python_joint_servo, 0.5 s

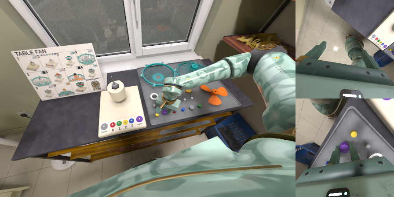R joints 91 49 -113 124 -135 82 -79, 369 -201 47, 0 0 -100, 71 71 0, 28. L joints 32 127 -8 121 163 -107 70, 304 417 388, 0 -1 -100, 28 -96 0, 110. Torso joints 309. Base. Head -18 55. Camera 146 -23 554, 55 -18 -82, -32 -95 0
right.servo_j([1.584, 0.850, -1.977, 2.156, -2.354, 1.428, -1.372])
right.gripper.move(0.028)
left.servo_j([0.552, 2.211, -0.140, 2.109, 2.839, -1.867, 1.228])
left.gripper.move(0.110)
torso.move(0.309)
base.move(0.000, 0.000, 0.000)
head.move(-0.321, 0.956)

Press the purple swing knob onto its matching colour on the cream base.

right.servo_j([1.558, 0.684, -1.850, 2.139, -2.348, 1.576, -0.966])
right.gripper.move(0.000)
left.servo_j([0.553, 2.211, -0.141, 2.110, 2.840, -1.867, 1.228])
